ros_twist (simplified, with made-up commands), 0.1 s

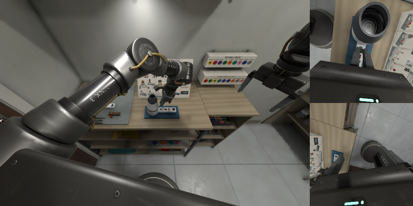R 485 -310 341, 0 0 -100, -73 -69 0, 110. L 579 69 105, -7 30 -95, 98 21 -1, 11. Base. Camera 126 16 639, 64 14 -76, 21 -98 0

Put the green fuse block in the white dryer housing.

right_twist: {linear: {x: 0.000, y: 0.000, z: 0.000}, angular: {x: 0.00, y: 0.00, z: 0.00}}
right_gripper: {position: 0.110}
left_twist: {linear: {x: 0.001, y: 0.002, z: -0.085}, angular: {x: 0.00, y: 0.00, z: 0.00}}
left_gripper: {position: 0.008}
cmd_vel: {linear: {x: 0.000, y: 0.000}, angular: {z: 0.00}}
